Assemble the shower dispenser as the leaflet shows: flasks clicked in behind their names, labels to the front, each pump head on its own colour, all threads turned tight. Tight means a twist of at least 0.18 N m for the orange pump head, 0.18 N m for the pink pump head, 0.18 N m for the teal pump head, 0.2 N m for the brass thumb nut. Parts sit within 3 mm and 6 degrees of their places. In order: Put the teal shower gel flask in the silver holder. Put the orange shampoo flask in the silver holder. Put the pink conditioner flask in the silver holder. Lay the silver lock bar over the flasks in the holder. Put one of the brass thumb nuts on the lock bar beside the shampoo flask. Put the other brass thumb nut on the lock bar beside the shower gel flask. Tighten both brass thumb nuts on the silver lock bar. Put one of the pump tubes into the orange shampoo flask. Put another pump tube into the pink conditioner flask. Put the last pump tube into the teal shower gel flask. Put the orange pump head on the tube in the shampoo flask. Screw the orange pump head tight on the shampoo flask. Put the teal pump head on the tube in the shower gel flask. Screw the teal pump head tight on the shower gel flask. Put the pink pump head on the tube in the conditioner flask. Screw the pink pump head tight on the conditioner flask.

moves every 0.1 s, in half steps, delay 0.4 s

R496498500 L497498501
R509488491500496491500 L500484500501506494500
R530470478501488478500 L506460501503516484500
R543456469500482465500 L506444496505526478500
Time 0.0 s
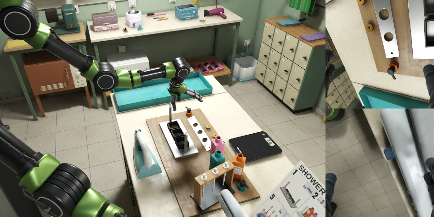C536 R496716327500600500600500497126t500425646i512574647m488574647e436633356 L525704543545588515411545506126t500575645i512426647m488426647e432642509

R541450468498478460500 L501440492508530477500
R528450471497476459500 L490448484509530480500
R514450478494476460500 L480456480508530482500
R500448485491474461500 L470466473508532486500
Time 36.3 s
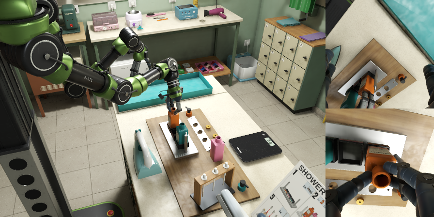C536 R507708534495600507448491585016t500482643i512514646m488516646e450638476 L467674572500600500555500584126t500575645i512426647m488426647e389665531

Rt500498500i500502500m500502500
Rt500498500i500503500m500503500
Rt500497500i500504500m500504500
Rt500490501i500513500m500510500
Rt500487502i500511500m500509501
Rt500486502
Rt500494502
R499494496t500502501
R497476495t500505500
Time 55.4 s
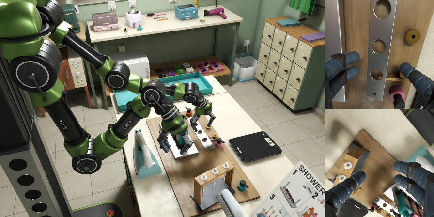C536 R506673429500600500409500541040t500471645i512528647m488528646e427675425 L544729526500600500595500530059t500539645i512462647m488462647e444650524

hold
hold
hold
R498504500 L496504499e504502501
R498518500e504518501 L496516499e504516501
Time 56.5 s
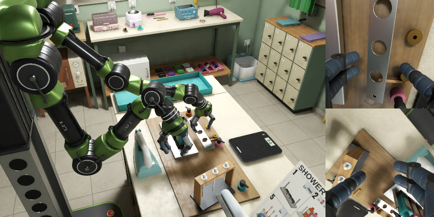C536 R506675429500600500409500541040t500471645i512528647m488528646e427677425 L544732526500600500595500530059t500539645i512462647m488462647e444653524

hold
L494504501493500496500t500495500i500505500m500505500
L489508502487500495500
L489512504t500495500i500505500m500505500
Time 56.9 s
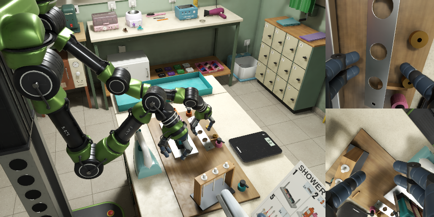C536 R507679429500600500409500541040t500471645i512528647m488528646e427682425 L544736526500600500595500530059t500539645i512462647m488462647e444657525

L491512502t500493499i500506499m500506499
L494510501t500499500i500501500m500501500
L494506499
L494502499
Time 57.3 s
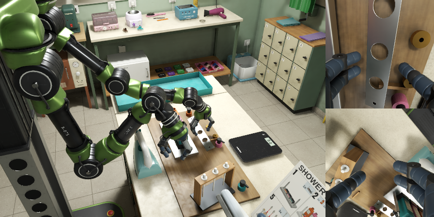C536 R507679429500600500409500541040t500471645i512528647m488528646e427682425 L544736526501600497595500530053t500536645i512465647m488465647e442658525

L492500498
L492500498
hold
L494500501
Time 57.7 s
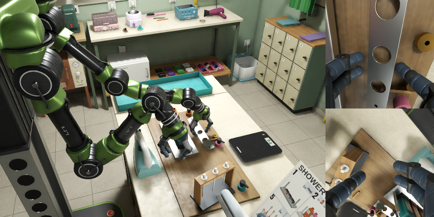C536 R506679429501600500409501541040t500471645i512528647m488528646e427682425 L543738526502600494595500530046t500532645i512469647m488469647e441659526

L494502501
L494504501t500499500
L496506499
L496506499t500498500
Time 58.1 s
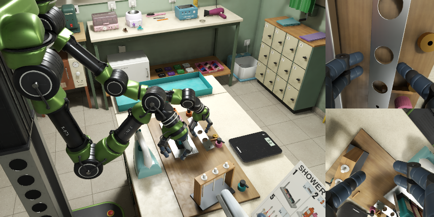C536 R506679429500600500409501541040t500471645i512528647m488528646e427682425 L542739526502600494595500530048t500534646i512468647m488468647e441660526

hold
L496500501
L498498502
Lt500501500
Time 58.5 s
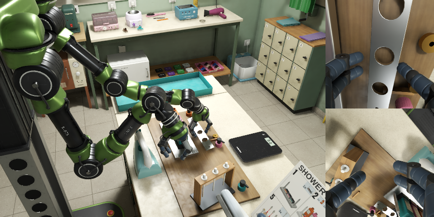C536 R507679429500600500409501541040t500471645i512528647m488528646e427682425 L542739526502600494595500530049t500534646i512468647m488468647e440660526

hold
hold
hold
hold
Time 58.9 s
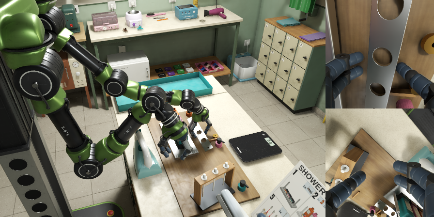C536 R506679429501600500409501541040t500471645i512528647m488528646e427682425 L542740526502600494595500530048t500533646i512468647m488468647e440660526

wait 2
L494496501
L492496500
L488498499
L488500499
L486500497t500499500
L488498497
hold
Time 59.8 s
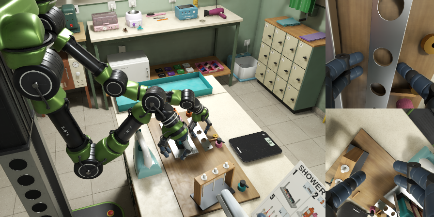C536 R507679429500600500409501541040t500471645i512528647m488528646e427682425 L541740526502600494595500530048t500534646i512468647m488468647e440661526

hold
L498490502t500499500
L502482502500502500500
L506472510506508501500
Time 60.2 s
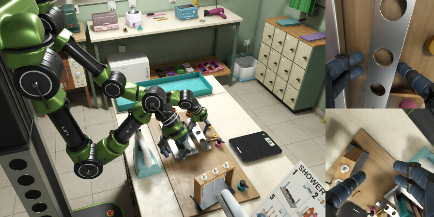C536 R507679429500600500409501541040t500471645i512528647m488528646e427682425 L540740525502600494595500530048t500534646i512468647m488468647e438662526

L508464518512514503500
L509464523510514502500
L509468523506508501500
L507478516
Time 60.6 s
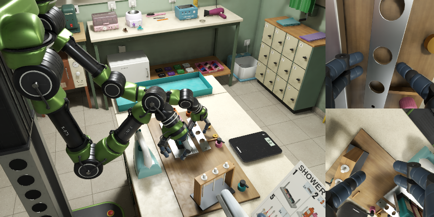C536 R507679429500600500409501541040t500471645i512528647m488528646e427682425 L540738526502600495596500529048t500533646i512468647m488468647e437663526

L502488509
hold
hold
hold
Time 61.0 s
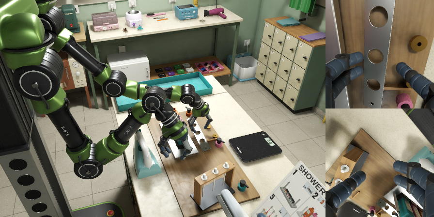C536 R507679429500600500409501541040t500471645i512528647m488528646e427682425 L542733529500600500597500523048t500533646i512468647m488468647e439662526

L499516477t500497500i500502500m500502500
L501532459500498500500t500488497i500509498m500509498
L499540459t500496499i500503499m500503499
L497534477t500488497i500510498m500510498
L494524490t500504501i500499501m500499501
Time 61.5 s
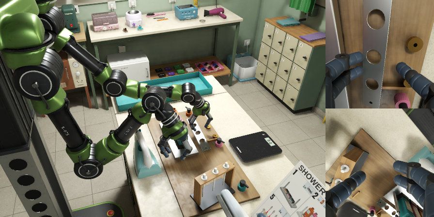C536 R506679429501600500409501541040t500471645i512528647m488528646e427682425 L542732530500600500597500523047t500533646i512468647m488468647e439661527

L491514496
L488508497500500500500
L488502499
L488500499
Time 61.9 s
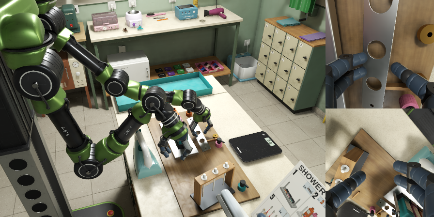C536 R507679429500600500409500541040t500471645i512528647m488528646e427682425 L542739524500600500597500524030t500523644i512476645m488476645e442659524

L490498500
hold
L496496499t500499500
L498490502
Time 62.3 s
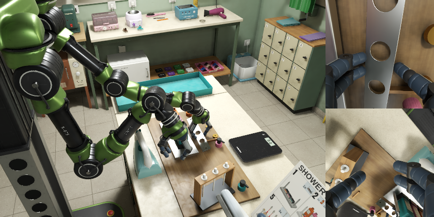C536 R506679429501600500409501541040t500471645i512528647m488528646e427682425 L541740524500600500597500524039t500530645i512473646m488473646e441660524

L500484502
L502486502
hold
hold
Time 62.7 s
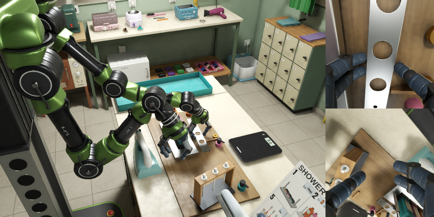C536 R506679429500600500409501541040t500471645i512528647m488528646e427682425 L540740523500600500597500524039t500529645i512473646m488473646e440661524

hold
L497488514
L498482526
L500476537500502500500
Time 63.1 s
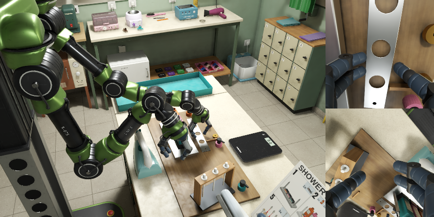C536 R507679429501600500409501541040t500471645i512528647m488528646e427682425 L541738523500600500597500524039t500529645i512473646m488473646e440661524

L499474541
L499474541
L498476536500502500500
L499482524
hold
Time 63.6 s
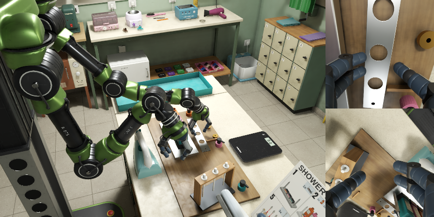C536 R507679429501600500409500541040t500471645i512528647m488528646e427682425 L541736527500600500597500524039t500529645i512473646m488473646e439661525

L499496504
hold
hold
hold
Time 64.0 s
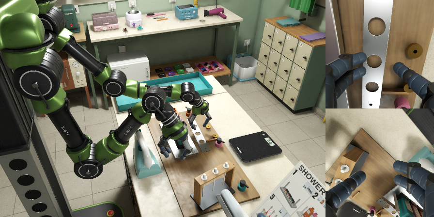C536 R506679429500600500409501541040t500471645i512528647m488528646e427682425 L541732533500600500597500522039t500529645i512473646m488473646e438662528

Lt500503501i500497501m500497501
Lt500514503i500486503m500486503
Lt500528504i500470503m500470503
Lt500535501i500465501m500465501
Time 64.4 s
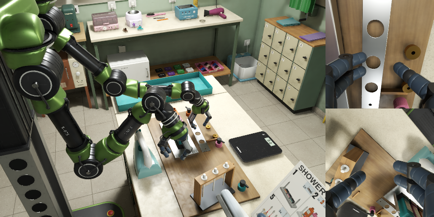C536 R507679429500600500409501541040t500471645i512528647m488528646e427682425 L541732533500600500597500522039t500529645i512473646m488473646e439662528

Lt500531497i500468497m500468497
Lt500520496i500480496m500480496
Lt500510497
hold
hold
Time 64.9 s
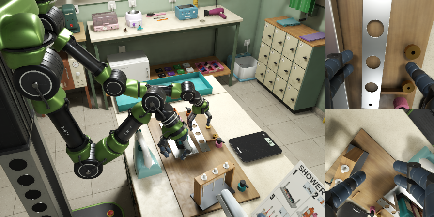C536 R506679429501600500409501541040t500471645i512528647m488528646e427682425 L541732533500600500597500522091t500555649i512446650m488446650e439662528

Lt500491500i500508500m500508500
Lt500488500i500512500m500512500
Lt500488500i500511500m500511500
Lt500489500i500511500m500511500
